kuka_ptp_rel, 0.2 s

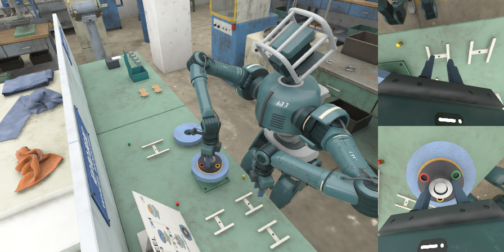R joints 121 11 -124 102 -62 60 123, 408 -21 124, 0 0 -100, -76 -65 0, 51. L joints 106 58 -111 137 -90 79 -123, 313 199 101, 1 0 -100, 35 94 1, 32. Torso joints 369. Base. Camera 772 587 912, -31 -71 -63, -89 45 -6

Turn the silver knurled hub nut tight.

R: PTP_REL {A1 2.41, A2 -1.55, A3 -2.83, A4 0.21, A5 3.25, A6 -2.81, A7 16.00}
R: GRIP(40.4)
L: PTP_REL {A1 -0.02, A2 -0.02, A3 -0.02, A4 0.05, A5 -0.06, A6 -0.02, A7 0.08}
